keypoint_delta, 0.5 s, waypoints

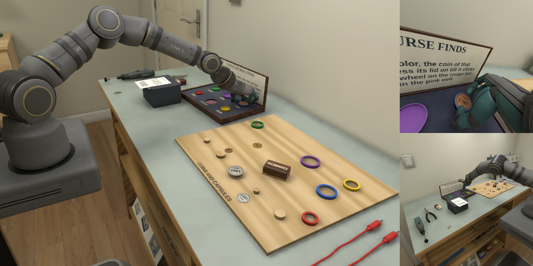R 153 433 956, 13 91 41, 96 -1 -29, 18, tips 14 18 91, 14 59 92, 5 37 54. Base. Camera 456, 0 50 87, 100 0 0

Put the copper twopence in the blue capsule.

R500501500493500502508500497t499495500i500505500m500500500 B500500500
